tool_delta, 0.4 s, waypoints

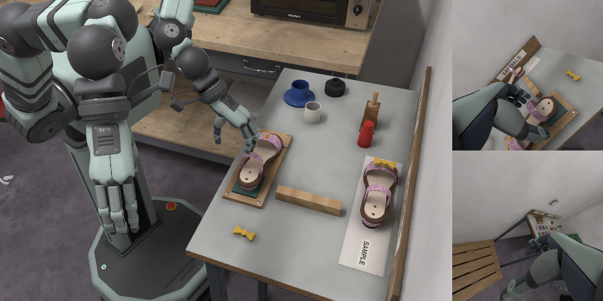R -160 463 378, -1 100 0, 11 0 -99, 81, tips 13 -10 103, 18 89 104, 3 90 105, -11 90 102. L -23 670 689, -5 99 -10, -92 -1 39, 61, tips 13 -3 105, 18 -76 106, 4 -76 105, -10 -76 102. Base. Camera 1721, -4 71 71, 100 6 0

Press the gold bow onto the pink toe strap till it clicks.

R500501501 L594444536498504510501t500500500i500499500m500499500r500500500 B500500500
